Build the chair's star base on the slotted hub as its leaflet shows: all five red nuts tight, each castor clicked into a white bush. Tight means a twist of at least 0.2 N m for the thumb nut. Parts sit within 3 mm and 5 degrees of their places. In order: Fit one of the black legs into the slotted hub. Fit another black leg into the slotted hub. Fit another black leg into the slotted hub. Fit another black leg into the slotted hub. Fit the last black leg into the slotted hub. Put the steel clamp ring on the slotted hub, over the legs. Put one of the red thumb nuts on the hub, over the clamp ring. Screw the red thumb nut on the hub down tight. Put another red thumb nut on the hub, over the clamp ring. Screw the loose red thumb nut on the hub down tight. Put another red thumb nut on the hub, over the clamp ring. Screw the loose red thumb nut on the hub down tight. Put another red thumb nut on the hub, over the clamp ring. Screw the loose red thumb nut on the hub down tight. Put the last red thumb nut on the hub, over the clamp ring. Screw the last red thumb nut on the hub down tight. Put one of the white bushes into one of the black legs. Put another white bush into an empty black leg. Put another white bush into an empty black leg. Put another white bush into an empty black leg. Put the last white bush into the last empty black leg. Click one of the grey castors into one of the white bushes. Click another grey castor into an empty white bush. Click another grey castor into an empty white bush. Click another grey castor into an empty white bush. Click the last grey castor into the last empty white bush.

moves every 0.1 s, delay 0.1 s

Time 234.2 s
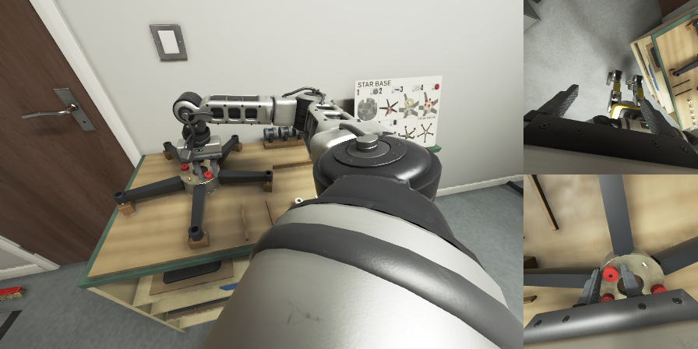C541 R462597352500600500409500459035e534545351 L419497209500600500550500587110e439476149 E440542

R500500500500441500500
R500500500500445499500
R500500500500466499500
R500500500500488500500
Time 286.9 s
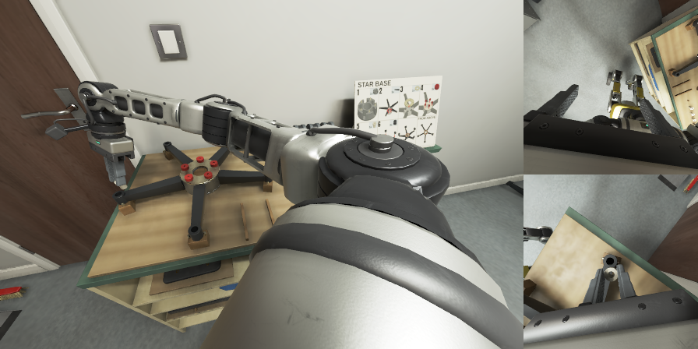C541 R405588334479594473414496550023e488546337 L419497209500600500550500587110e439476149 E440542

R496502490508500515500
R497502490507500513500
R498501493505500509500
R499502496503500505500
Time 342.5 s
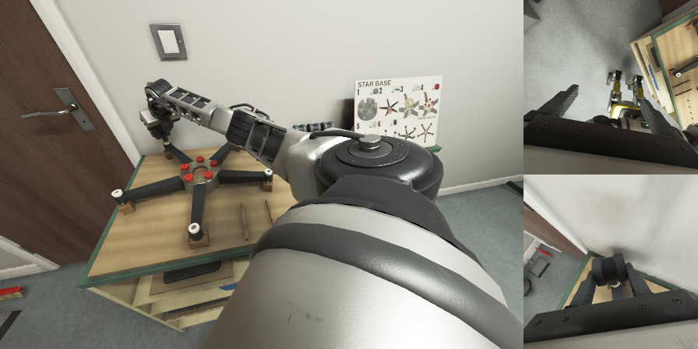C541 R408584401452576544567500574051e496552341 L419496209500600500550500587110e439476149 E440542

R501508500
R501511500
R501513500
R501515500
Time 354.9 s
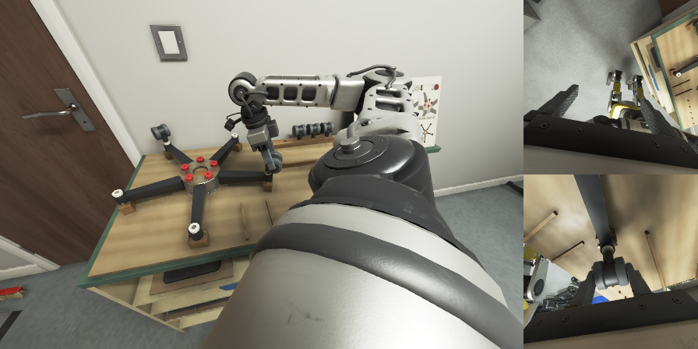C541 R513585354534594496511501599051e565533343 L419497209500600500550500587110e439476149 E440542

R499515500 L500500502
R500501501
hold
hold
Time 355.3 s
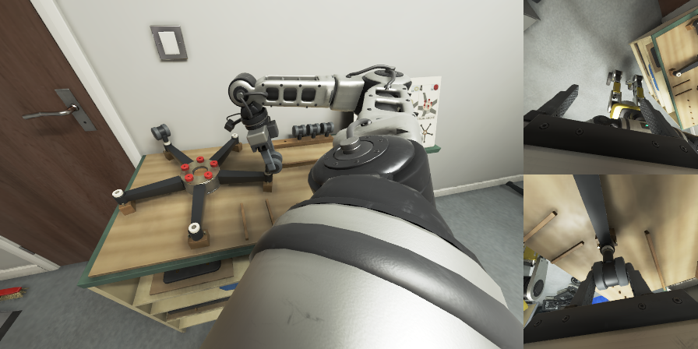C541 R513585354535594496511500599051e565533343 L419497210500600500550500587110e439477150 E440542

hold
hold
hold
R499499499
R499498499
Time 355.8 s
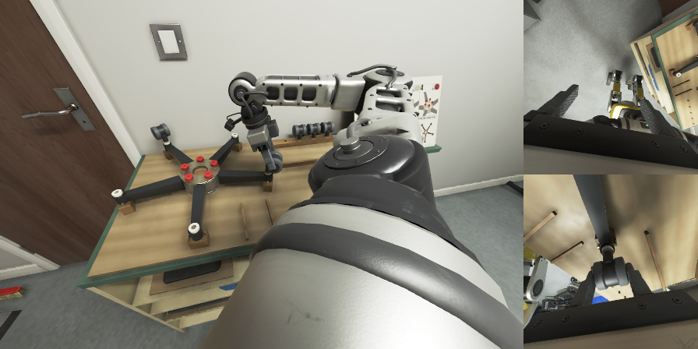C541 R513585354535594496511500599051e565532343 L419497209500600500550500587110e439476149 E440542

hold
hold
R500499500500500500500 L500501500
hold
hold
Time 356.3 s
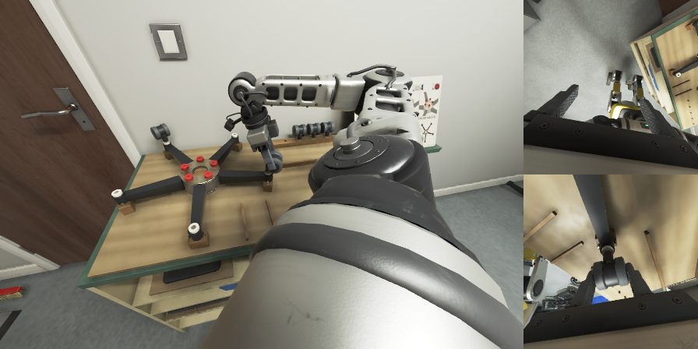C541 R513585354535594496511500599051e565532343 L419497209500600500550500587110e439476149 E440542

hold
R500500500
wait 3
R500500500500500500513
hold
hold
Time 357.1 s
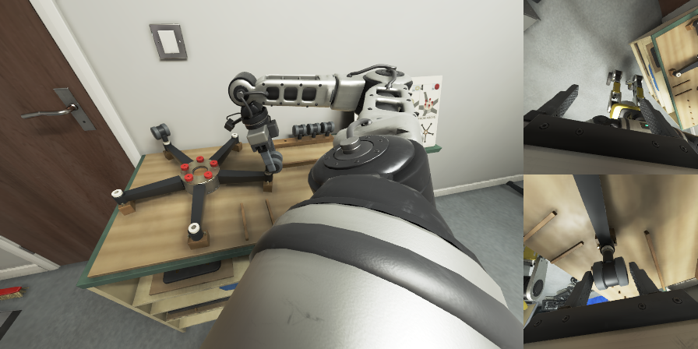C541 R513585354535594496511500599064e565532343 L419497209500600500550500587110e439476149 E440542

R500494500
R500484499499500501500
R500482500
R501487501
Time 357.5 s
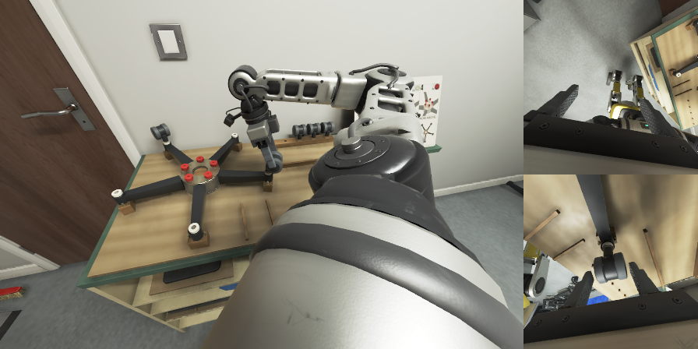C541 R514579354534594496511501599064e566532342 L420497209500600500550500587110e439476149 E440542

R501491501
R501491501500501500500
R502491501501501500500e502493499 Le500500500
R501491501e502488498 Le500500500
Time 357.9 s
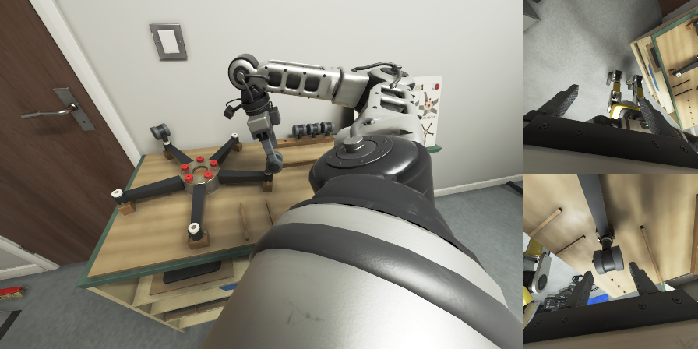C541 R514575354533594496512500599064e566531342 L419497209500600500550500587110e439476149 E440542

R500491501e499488499
R500490502
R502490503501501501500
R511494513506505503500e512467487
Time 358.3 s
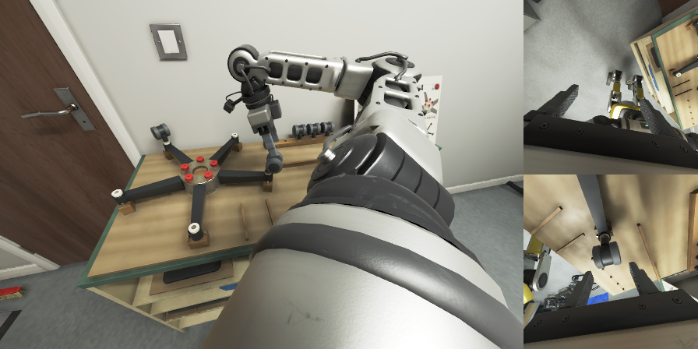C541 R515571355533594496512499599064e566527342 L419497209500600500550500587110e439476149 E440542

R523498527511511505493e523448474
R533503536514515507500
R537509541516517509500
R538513543516518510500
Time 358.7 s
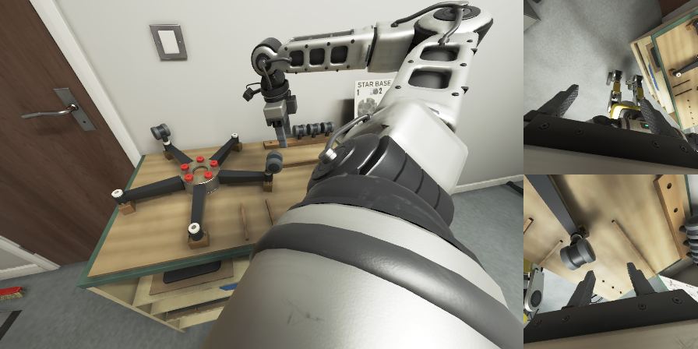C541 R527573369524597509533483593057e576508330 L420497209500600500550500587110e439476149 E440542

R537514543515518511500
R537514542515517512500
R537514542515517512500
R538513543514518513500
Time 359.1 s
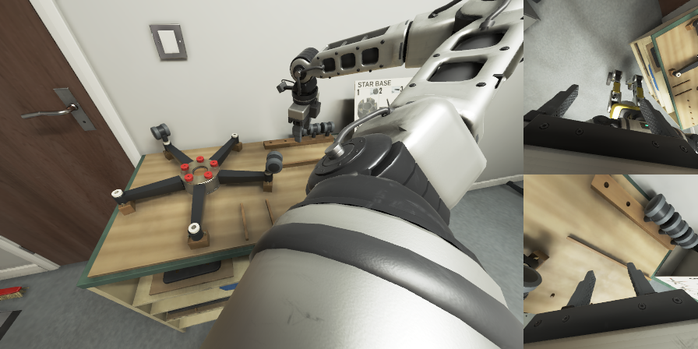C541 R544579388512596526560472575057e582505321 L420497209500600500550500587110e439476149 E440542

R537513543513518514500
R537513542512517515500e509516498
R536514542512517515500e508520501
R536514543512516516500
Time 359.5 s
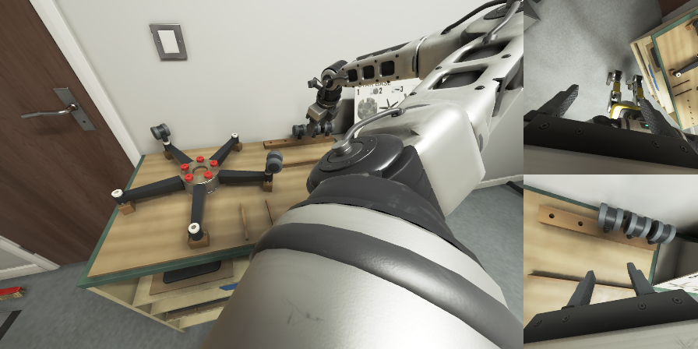C541 R559584404502592539581475554057e585509320 L419497209500600500550500587110e439476149 E440542

R536513543511516517500
R535512541510515516500
R532511538509514516500
R524509530507511513500
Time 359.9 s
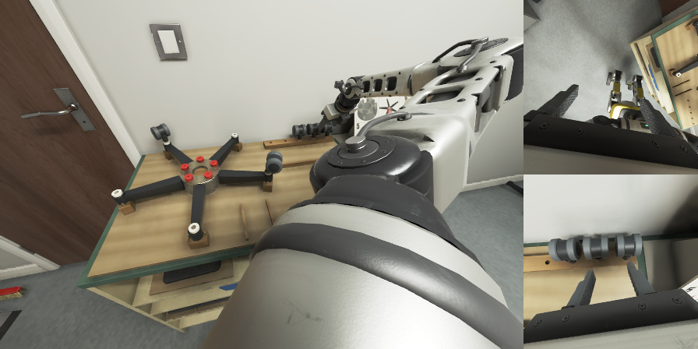C541 R575589422491584554595490530057e587520323 L419497209500600500550500587110e439476149 E440542

R515506521505507509500
R507503512503503505500
R501501505501501502500
hold
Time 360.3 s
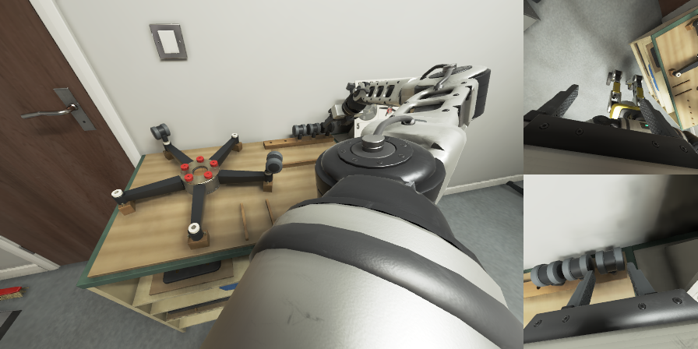C541 R582591430487579561598501520057e585529327 L419497209500600500550500587110e439476149 E440542

hold
hold
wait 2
R500501501
R500502502
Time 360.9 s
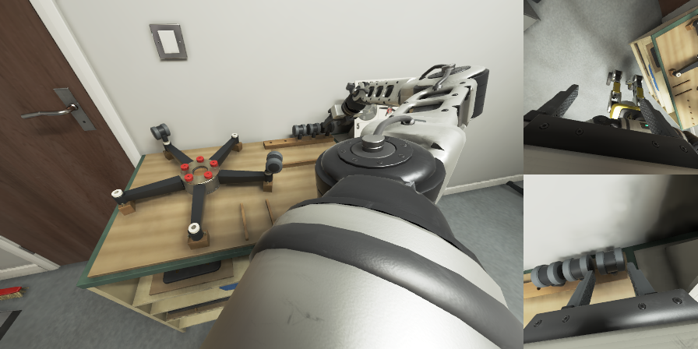C541 R582591430487579560598501520057e585529327 L419497209500600500550500587110e439476149 E440542

R500503504
R500504505500500499500
R500505504
R499505503
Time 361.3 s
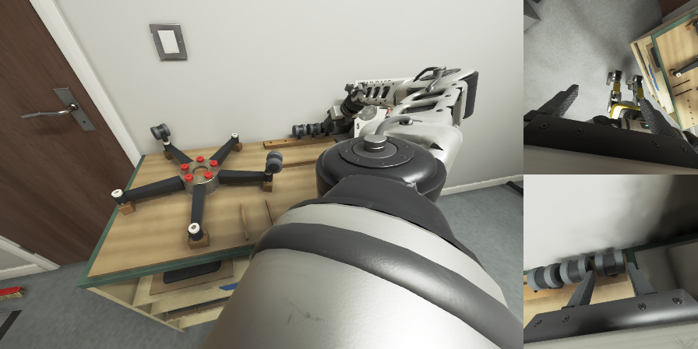C541 R582593432488579560598500520057e583530329 L419497209500600500550500587110e439476149 E440542

R499504503
R500504503
R500504504
R499505504
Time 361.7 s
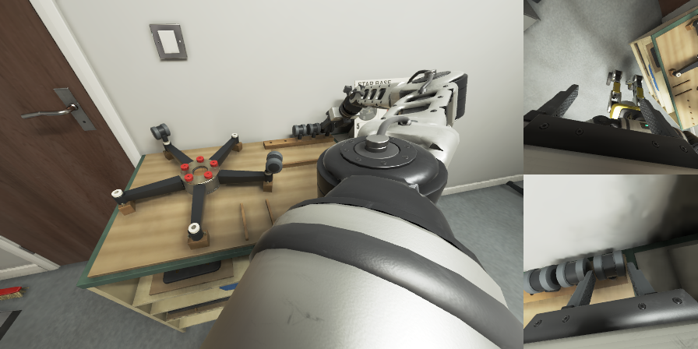C541 R581595433488579560598500520057e581532331 L420497209500600500550500587110e439476149 E440542

R499505503
R499504503
R499504503
R499504504
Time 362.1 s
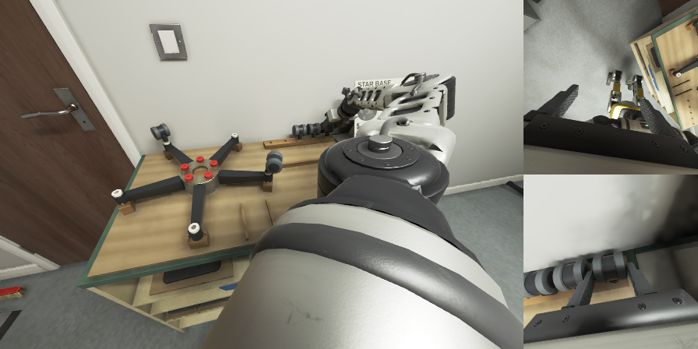C541 R581597434488579560598500520057e580533332 L419497209500600500550500587110e439476149 E440542

hold
hold
hold
R500500500500500500460
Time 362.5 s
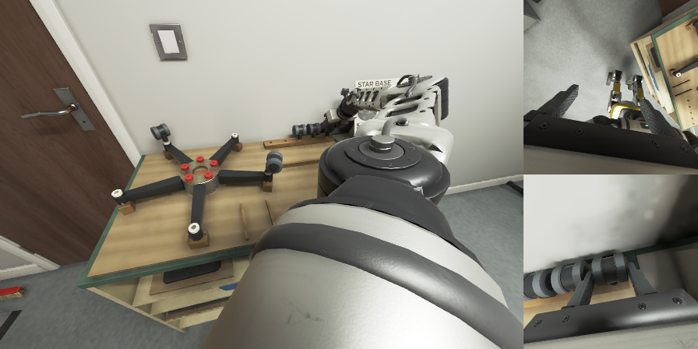C541 R581598435488579560598500520057e579534333 L419497209500600500550500587110e439476149 E440542

R500500500500500500460
R500500500500500500490
R500500500500500500490
R500500500500500500490
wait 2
R500491500
R500480499
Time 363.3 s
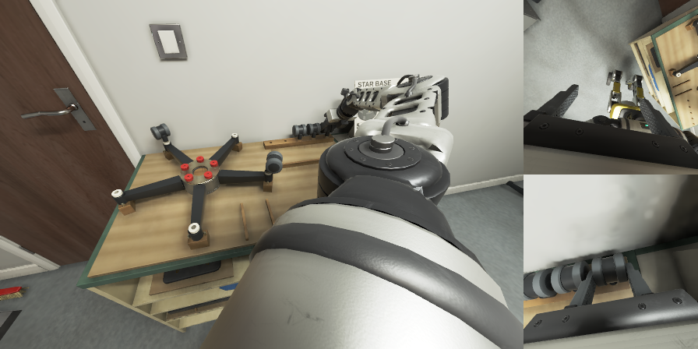C541 R581597435488579560598500520051e579533333 L419497209500600500550500587110e439476149 E440542

R497468495500499500500
R492462489500496500500e516486482
R483463475501491501500
R475469461501486501500
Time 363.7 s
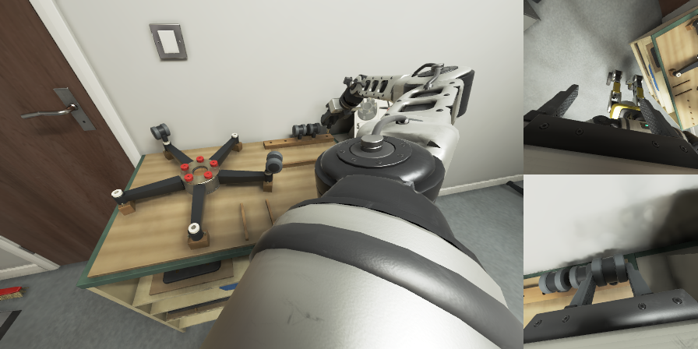C541 R579585433487579560597499523051e583529329 L419497209500600500550500587110e439476149 E440542

R470474452500483501500
R468477450500481501500
R466479449500480501500e519495464
R465481449499479500500e516500466
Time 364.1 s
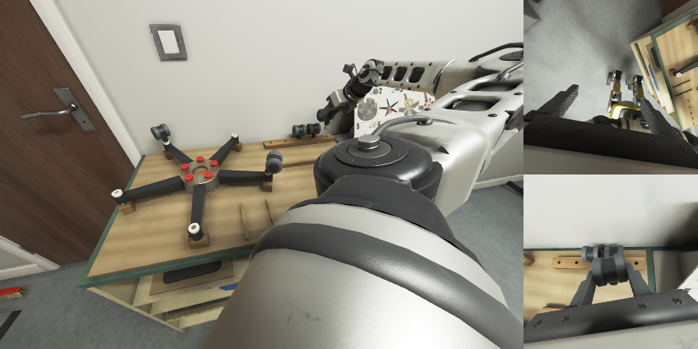C541 R565572411470578555588499548051e596520309 L419497209500600500550500587110e439476149 E440542

R463483448499476500500
R461486448499473501500
R460489447499470501500
R459491447500467501500
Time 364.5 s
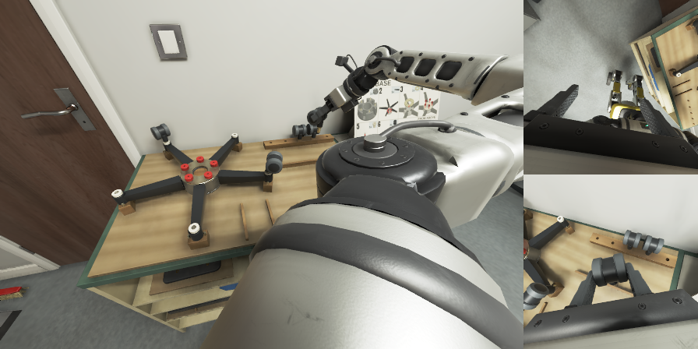C541 R549565388453578541564499576051e600522298 L419497209500600500550500587110e439476149 E440542

R458493447500465502500
R458494447499464502500e501515503
R458496447499463501500e499515510
R458497447499461501500
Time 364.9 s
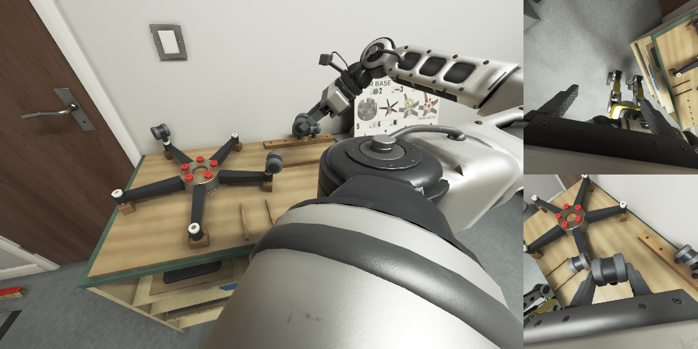C541 R531562365439578512518499598051e601527298 L419497209500600500550500587110e439476149 E440542

R458499447499460501500
R458500447499460501500
R458501448499460501500
R459503450499460501500
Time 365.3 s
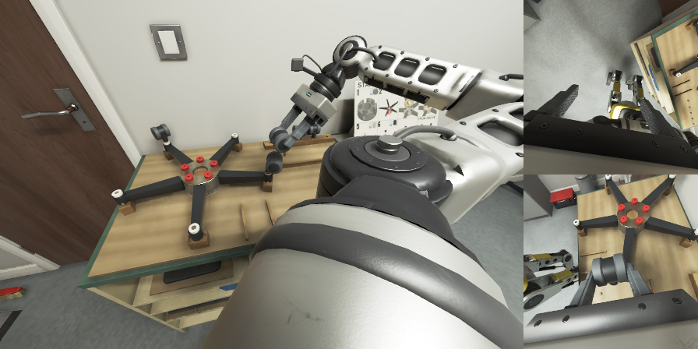C541 R515561345441578480467500594051e598529306 L419497209500600500550500587110e439477149 E440542

R459506452499461501500e470508549
R459507454499462501500
R459509456499464501500
R459512458499465500500
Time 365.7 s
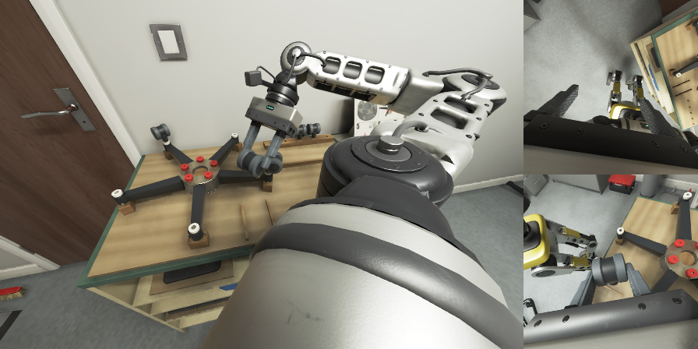C541 R497564324462577449419500559051e585531327 L419497209500600500550500587110e439476149 E440542

R459515461500467500500
R458516464500468501500
R459518468500471501500
R462519473500475500500
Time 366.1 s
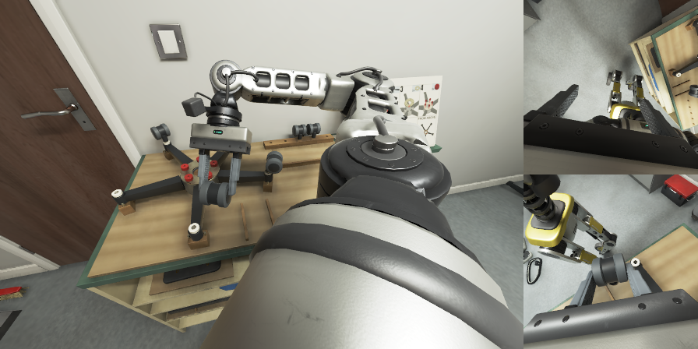C541 R479570307493577437401500511051e555535347 L420497209500600500550500587110e439476149 E440542

R471516480500482500500
R480511487500488501500e462505501
R490506495500494501500e482500500
R497501499
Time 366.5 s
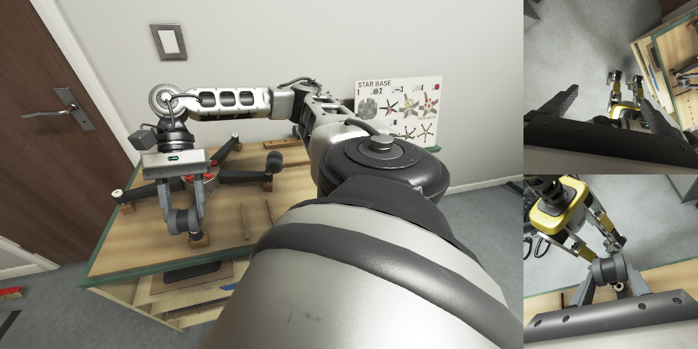C541 R466577298512577437402500481051e529540351 L420497209500600500550500587110e440476149 E440542

hold
hold
hold
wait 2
R500501503
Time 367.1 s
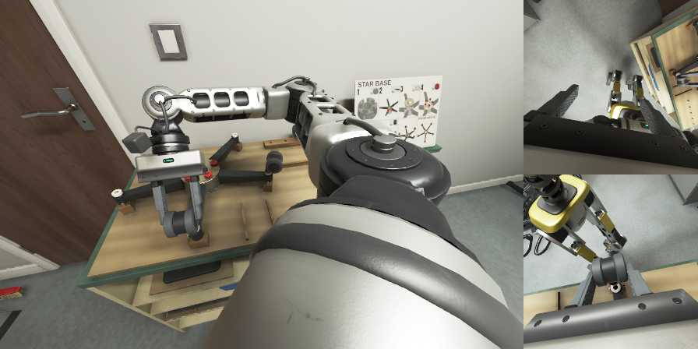C541 R465577297512577438402500480051e528539351 L419497209500600500550500587110e439476149 E440542

R500502507
R500502508
R500502507499500499500
R500503504
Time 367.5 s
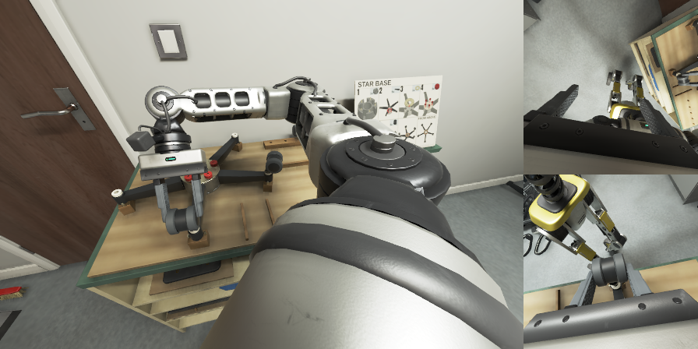C541 R465578300513577437402500480051e529540351 L419497209500600500550500587110e439476149 E440542

R500504501500500500500
R500504500
R500504500
R500505500
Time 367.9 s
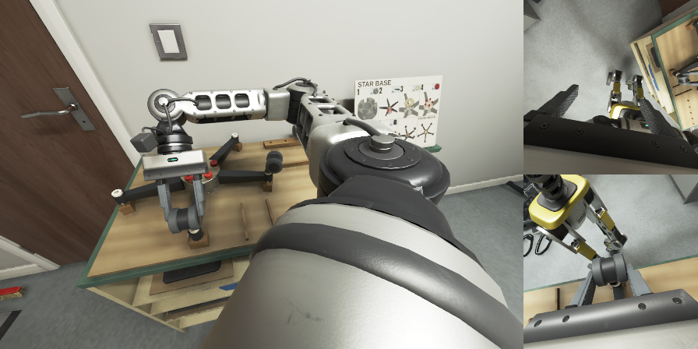C541 R465579301513577437402500480051e529540351 L419497209500600500550500587110e439476149 E440542

R500504500
R500502500
R500501500
hold
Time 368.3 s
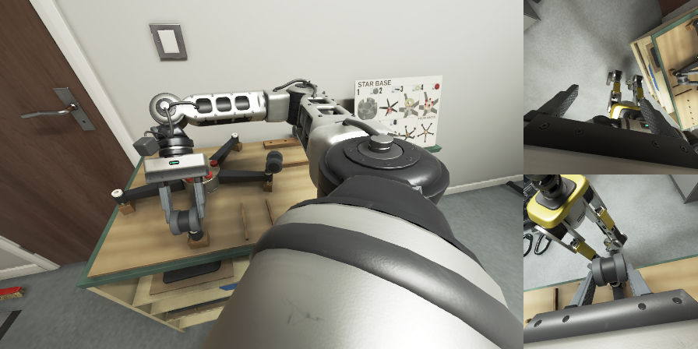C541 R465581301513577437402500480051e529541351 L419497209500600500550500587110e439476149 E440542

hold
R500500500
R500502500
R500504500
R500505500
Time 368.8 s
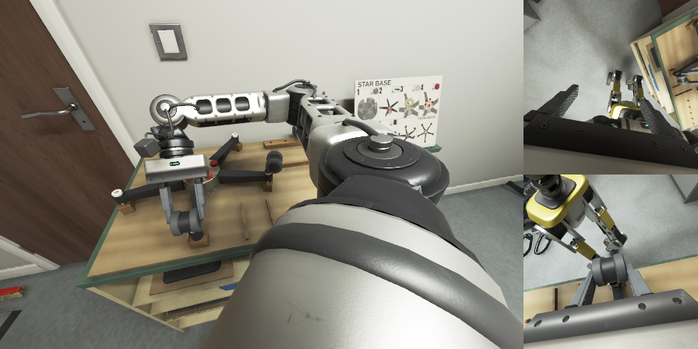C541 R465582301513577437402500480051e529541351 L419497209500600500550500587110e439476149 E440542

R500506500
R500506500
R500505500
R500505500
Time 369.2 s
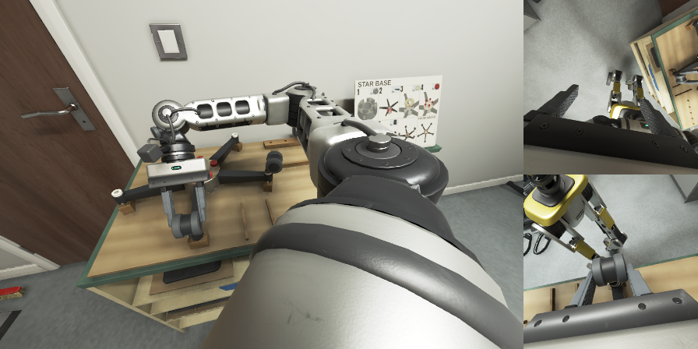C541 R465584301513577437402500480051e529542351 L419497209500600500550500587110e439476149 E440542

R500507500
R500510500
R500512500
R500514500
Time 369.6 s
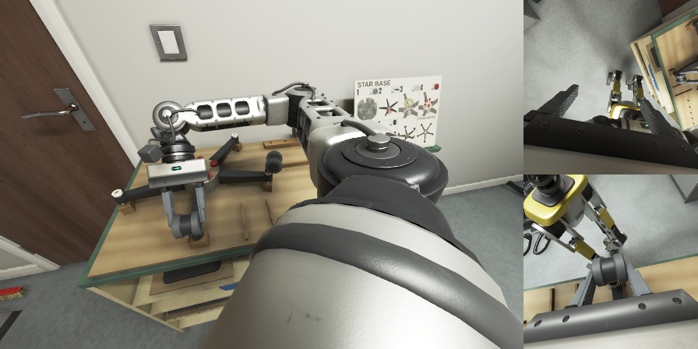C541 R465584301513576437402500480051e528542351 L419497209500600500550500587110e439476149 E440542

R499500501500500500500
R500500501
hold
hold
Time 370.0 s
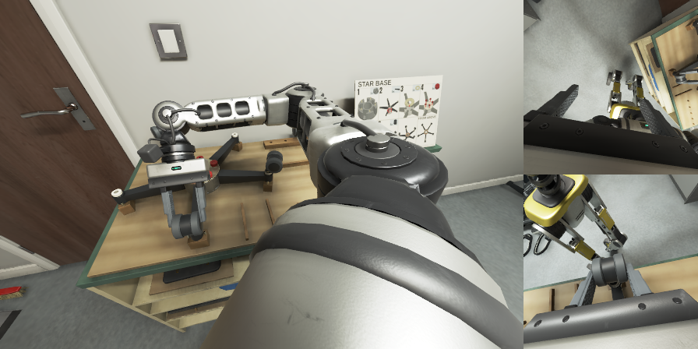C541 R465584300513576436402500480051e529542351 L419497209500600500550500587110e439476149 E440542

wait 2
R500499500501500500500
R500498500
R500497501
hold
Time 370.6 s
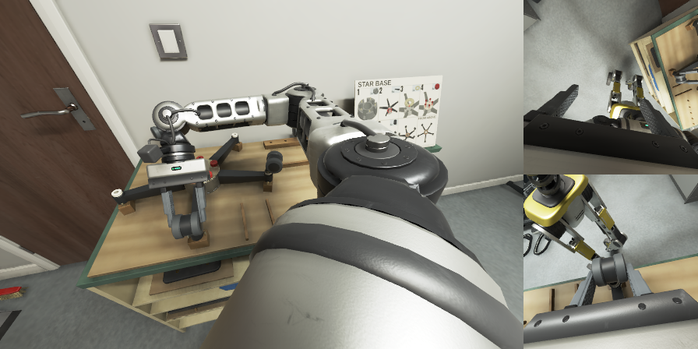C541 R465584300513576436402500480051e529542351 L419497209500600500550500587110e439476149 E440542

hold
R500500500500500500500
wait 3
R500500500500500500513
hold
hold
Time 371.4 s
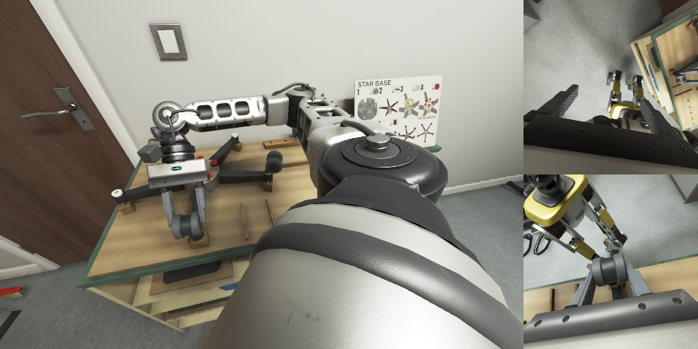C541 R465584300513576436402500480056e529542351 L419497209500600500550500587110e439476149 E440542

hold
R500496500
R501487500501500500500
R501476501
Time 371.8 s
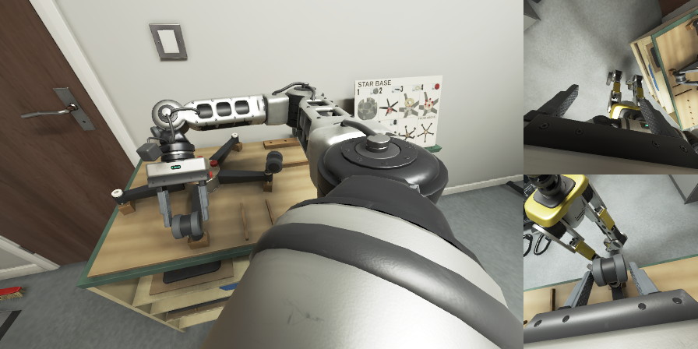C541 R465581301513576437402500480064e529541351 L419497209500600500550500587110e439476149 E440542

R502466503502502499500
R507464510504506496500
R518474526508513491500
R528486540511519488493
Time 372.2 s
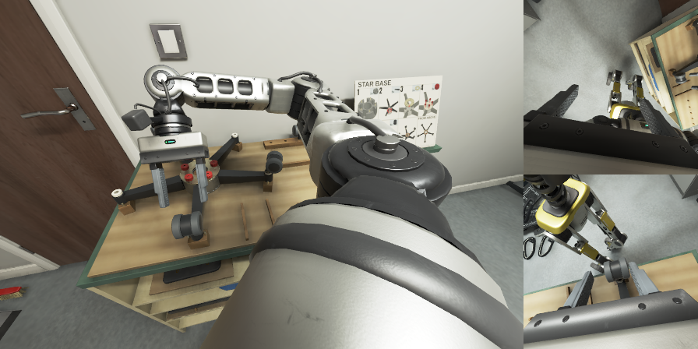C541 R469568306512580441401508491064e533536352 L419497209500600500550500587110e439476149 E440542

R533496548514524486500
R534500550515527486500
R534501551516530486500
R535502552517533486500
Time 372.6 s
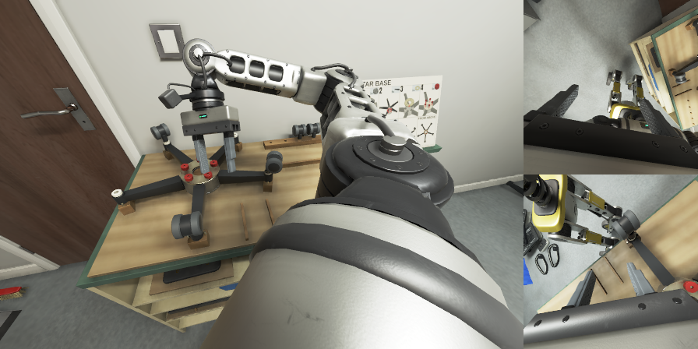C541 R482567325509588453407524527057e546534350 L419497209500600500550500587110e439476149 E440542

R535502553518536488500
R535501553518538489500
R534501553518541491500
R533501553519543494500
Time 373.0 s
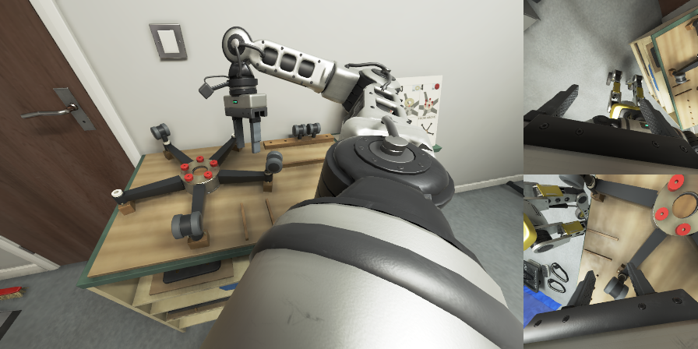C541 R499567351504597477449522583057e564533343 L419497209500600500550500587110e439476149 E440542

R533502552519543496500
R533503552517543499500e523503486
R533505553517543502500e522504486
R534508553516543504500e521503486
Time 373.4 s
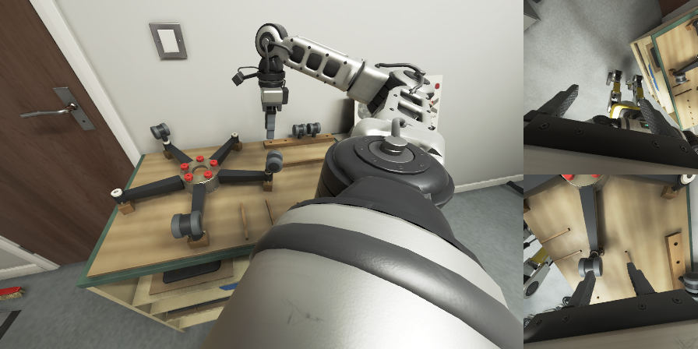C541 R514568373499600502512498599057e574533337 L419496209500600500550500587110e439476150 E440542

R534511553515541507500e519501486
R533514552514538508500e516501487
R533517551513535510500e513501489
R533519551512533511500e510502491
